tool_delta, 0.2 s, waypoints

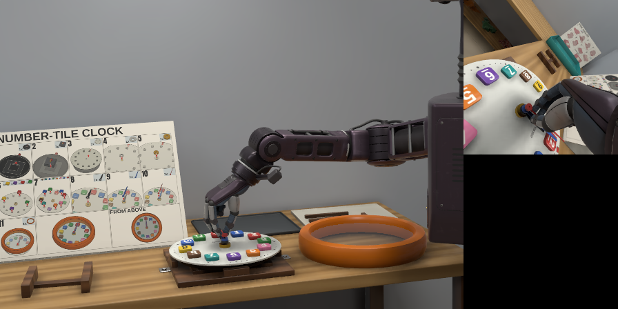R -39 430 1550, -6 99 8, -96 -4 -28, 1, tips 13 31 104, 20 45 105, 6 45 105, -8 34 54, -17 33 49. Base. Camera 1276, -1 17 99, 100 4 0

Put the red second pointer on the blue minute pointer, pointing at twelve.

R500500501500500500499t500501499i500499500m500499500r500500501l500500500 B500500500
